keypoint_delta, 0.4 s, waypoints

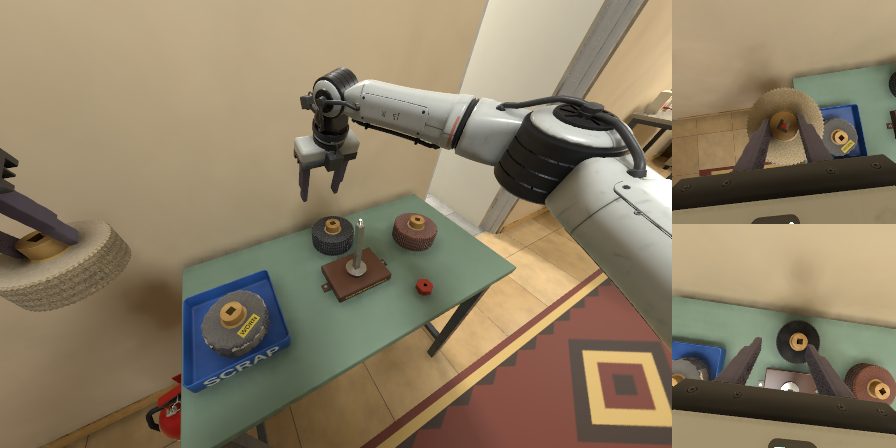R -43 321 500, -17 93 31, 89 1 45, 76. L -422 230 227, -17 93 33, 89 0 46, 45. Base. Head -7 41. Camera 552, 0 66 75, 100 0 0

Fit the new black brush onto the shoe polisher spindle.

R530614543503499514510498499 L500499500492500496509500504 B500500500 E499500
